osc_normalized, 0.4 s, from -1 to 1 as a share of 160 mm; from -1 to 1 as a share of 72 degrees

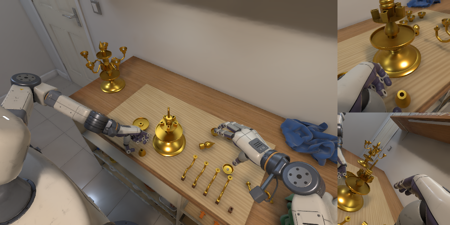R 497 -246 1090, 22 49 -85, 34 77 53, 96, tips 15 -12 123, 21 106 124, 4 106 125, -13 107 122, -28 104 102. L 402 76 898, -12 -44 -89, -97 26 0, 27, tips 16 -18 107, 16 -76 108, 6 -43 74, -10 -40 66, -21 -39 60. Base. Camera 131 -288 1603, 54 40 -74, 59 -81 -1

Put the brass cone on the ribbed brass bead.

[0.000, 0.000, 0.000, 0.000, 0.000, 0.000, -1.00, 0.000, 0.000, 0.000, 0.000, 0.000, 0.000, 0.000, 0.000, 0.000, 0.000, 0.000, 0.000, 0.000, 0.000, 0.000, -0.019, -0.078, -0.133, 0.000, 0.000, 0.000, 0.46, 0.000, 0.000, 0.000, 0.000, 0.000, 0.000, 0.000, 0.000, 0.000, 0.000, 0.000, 0.000, 0.000, 0.000, 0.000, 0.000, 0.000, 0.000]
